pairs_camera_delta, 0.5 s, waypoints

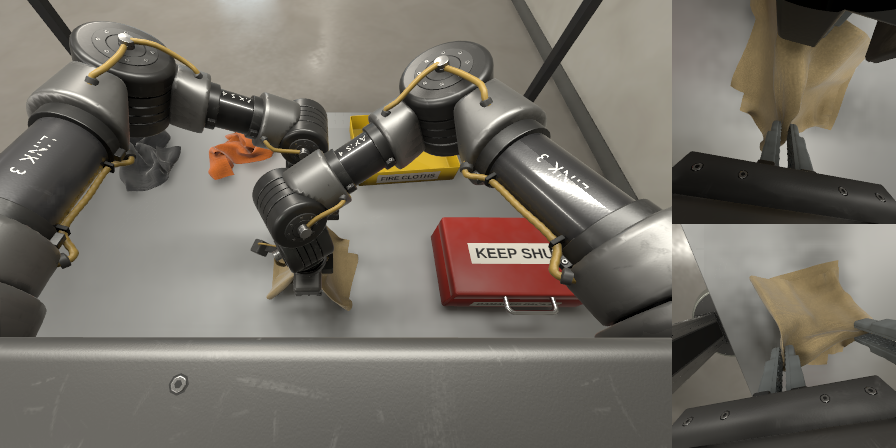R -51 111 647, -1 40 91, -2 -91 40, 6. L -50 13 722, 0 54 84, -100 1 -1, 10. Base. Head 0 61. Camera 731, 0 -48 -87

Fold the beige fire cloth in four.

R: position x=+21 y=-54 z=-48 rotation rx=+0.1 ry=-5.3 rz=-10.4 grip=-1 | L: position x=-2 y=-50 z=-48 rotation rx=-0.2 ry=-5.2 rz=-9.8 grip=-5 | base forward=+0 left=+0 turn_left=+0.0
